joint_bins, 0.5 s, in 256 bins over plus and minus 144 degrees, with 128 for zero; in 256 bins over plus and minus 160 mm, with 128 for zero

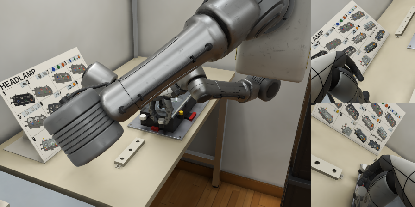R joints 0 11 -59 118 -29 -94 65, 396 -38 81, 0 0 -100, 98 -18 -1, 21, tips 15 30 134, 26 68 135, 7 67 134, -11 47 60. L joints 37 60 -72 124 21 -53 58, 534 183 143, 0 0 -100, -88 48 0, 13, tips 16 -30 122, 18 -72 123, 7 -47 80, -11 -44 71. Torso joints 891. Base. Camera -32 906 694, 38 -80 -47, -90 -43 -1

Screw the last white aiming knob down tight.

141 149 123 136 161 152 99 68 128 125 127 128 130 128 128 131 128 128 128 130 128 128 128 128 128 128 128 32 128 128 128 128 128 128 128 128 128 128 128 128 128 128 128 128
